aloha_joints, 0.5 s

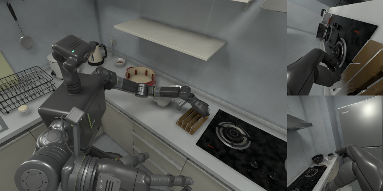R joints 80 77 -18 122 -107 77 -96, 411 -327 574, 67 54 -50, 74 -55 39, 96, tips 15 -12 123, 21 106 124, 4 106 125, -13 107 122, -28 104 102. L joints 49 29 -27 74 35 -57 -32, 682 300 113, 40 32 -86, -77 62 -12, 11, tips 15 -34 125, 21 -59 126, 4 -60 125, -9 -38 58, -21 -38 54. Torso joints 299. Base. Camera 385 -479 907, -11 74 -66, 98 17 3
[0.857, 0.506, -0.463, 1.285, 0.614, -0.989, -0.557, 0.11, 0.015, -0.034, 0.125, 0.021, -0.059, 0.126, 0.004, -0.060, 0.125, -0.009, -0.038, 0.058, -0.021, -0.038, 0.054, 1.403, 1.341, -0.310, 2.122, -1.864, 1.348, -1.667, 1.00, 0.015, -0.012, 0.123, 0.021, 0.106, 0.124, 0.004, 0.106, 0.125, -0.013, 0.107, 0.122, -0.028, 0.104, 0.102, 0.299, 0.000, 0.000, 0.000]

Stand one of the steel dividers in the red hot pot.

[0.806, 0.489, -0.470, 1.235, 0.598, -0.891, -0.574, 0.11, 0.015, -0.034, 0.125, 0.021, -0.059, 0.126, 0.004, -0.060, 0.126, -0.009, -0.038, 0.058, -0.021, -0.037, 0.055, 1.404, 1.341, -0.310, 2.123, -1.864, 1.348, -1.668, 1.00, 0.015, -0.012, 0.123, 0.021, 0.106, 0.124, 0.004, 0.106, 0.125, -0.013, 0.107, 0.122, -0.028, 0.104, 0.102, 0.299, 0.000, 0.000, -0.001]
